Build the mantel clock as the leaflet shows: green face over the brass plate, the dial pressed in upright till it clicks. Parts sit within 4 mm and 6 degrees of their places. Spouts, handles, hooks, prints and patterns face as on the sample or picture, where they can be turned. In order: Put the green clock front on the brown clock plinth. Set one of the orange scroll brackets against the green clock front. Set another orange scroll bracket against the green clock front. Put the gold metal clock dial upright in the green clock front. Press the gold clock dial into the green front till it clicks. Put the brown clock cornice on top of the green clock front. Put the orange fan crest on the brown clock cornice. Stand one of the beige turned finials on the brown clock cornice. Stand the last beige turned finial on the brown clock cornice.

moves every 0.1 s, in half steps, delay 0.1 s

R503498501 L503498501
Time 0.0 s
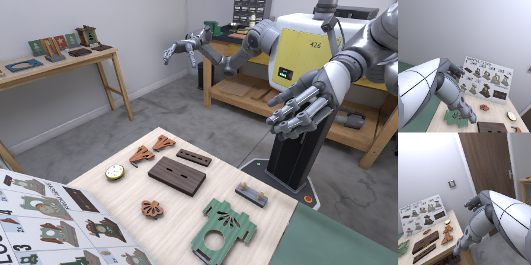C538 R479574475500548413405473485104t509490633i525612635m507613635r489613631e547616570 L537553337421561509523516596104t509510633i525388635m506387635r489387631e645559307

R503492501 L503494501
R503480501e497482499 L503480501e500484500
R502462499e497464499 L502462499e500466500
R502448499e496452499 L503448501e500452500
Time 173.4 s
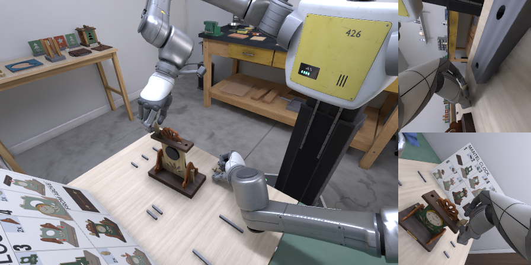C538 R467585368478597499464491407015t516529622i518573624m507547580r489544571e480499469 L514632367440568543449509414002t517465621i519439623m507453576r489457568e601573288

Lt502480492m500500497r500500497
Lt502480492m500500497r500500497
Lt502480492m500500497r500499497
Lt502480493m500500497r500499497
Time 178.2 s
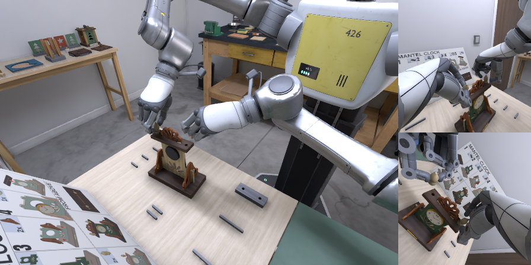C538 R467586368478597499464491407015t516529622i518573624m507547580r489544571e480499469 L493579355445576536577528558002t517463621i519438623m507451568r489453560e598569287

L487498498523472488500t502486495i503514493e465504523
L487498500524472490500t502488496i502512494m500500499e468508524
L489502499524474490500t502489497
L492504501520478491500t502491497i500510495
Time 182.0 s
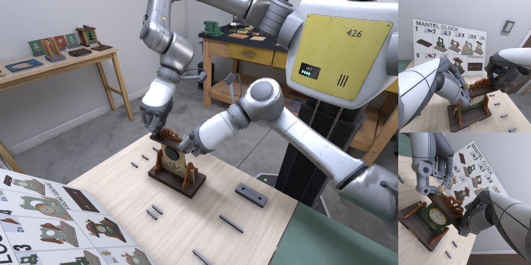C538 R468589367477597500465492407000t519545619i520555619m507547570r489545562e479501468 L490589354442571540558503581002t518463621i519438623m507451568r489453560e594578295

Ri499501504r500499508
Rt499494502i499508503
R497508503t498491502i498515503
R499506503t498486502i497521503m500500501
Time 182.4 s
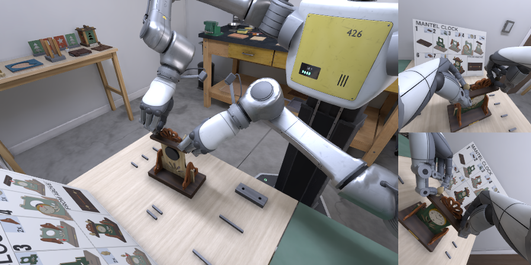C538 R468588367477597500465492407000t518541621i520557621m506547580r489544571e479501467 L490589354442571540558502581002t518463621i519438623m507451568r489453560e594578295

R501504502500500500500t497483502i496522502
R504496499t499493500i499507500
R506494500t500499499i500498499
hold
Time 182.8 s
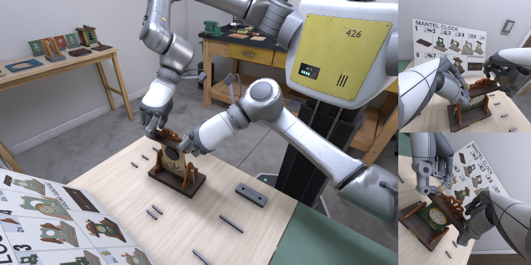C538 R468589367477597500465492407021t515525623i517578624m506547580r489544571e479501467 L489589354442571540558502581002t518463621i519438623m507451568r489453560e594578295

Rt500502500
R502498499
Rt500501500i500499500
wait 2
R501496502
R497494503
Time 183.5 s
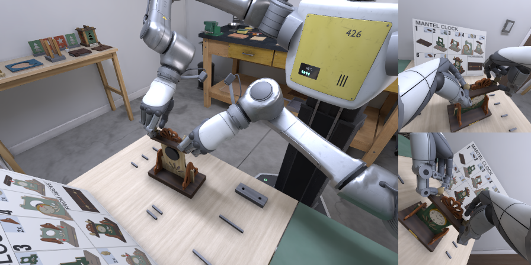C538 R468588367477597500465492407016t516528622i517574624m506547580r489544571e479500468 L489589354442571540558502581002t518463621i519438623m507451568r489453560e594578295

R492492503
R489490504
R491490503 Lt502482494
R495494504
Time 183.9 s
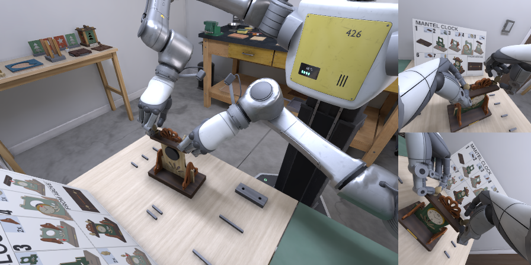C538 R466587368477597500465492407016t516528622i517574624m506547580r489544571e480500469 L489589354442571540558502581002t518463621i519438623m507451568r489453560e594578295

R498496501
Lt502482493i504519489
Lt502482493
Lt502482493
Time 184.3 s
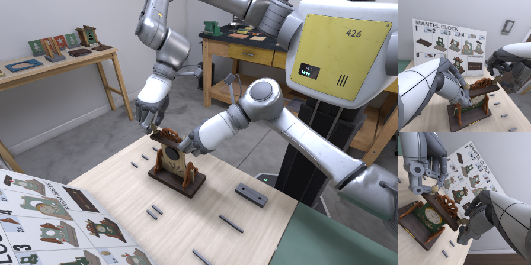C538 R465586368477597500465492407016t516528622i517574624m506547580r489544571e480500469 L489589354442571540558502581002t518463621i519439623m507451568r489453560e594578295

Rt500502500i500498500 Lt502482493
Rt501505500i501495500 Lt502482494
Lt502482494
Rt501505500i501495500 Lt502482494
Rt501505500i500495500 Lt502482493
